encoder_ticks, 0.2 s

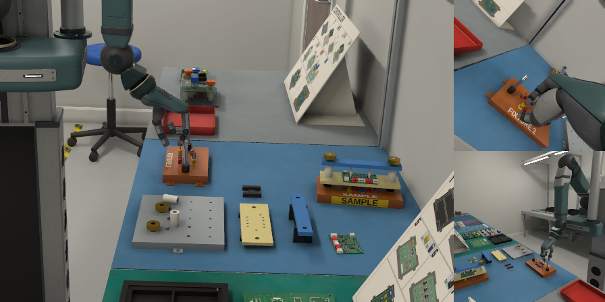R joints -85 40 140 -41 0, 80 407 59, 1 6 -100, 8 99 6, 8, tips 15 30 124, 15 63 125, 6 43 74. Torso joints 748. Base. Camera 1737 320 679, -93 12 -36, 11 99 4
1080,2508,3645,1577,2047,8,15,30,124,15,63,125,6,43,74,748,0,0,2048

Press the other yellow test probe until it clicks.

1082,2512,3642,1578,2046,9,15,30,124,15,64,126,6,43,74,748,0,0,2048
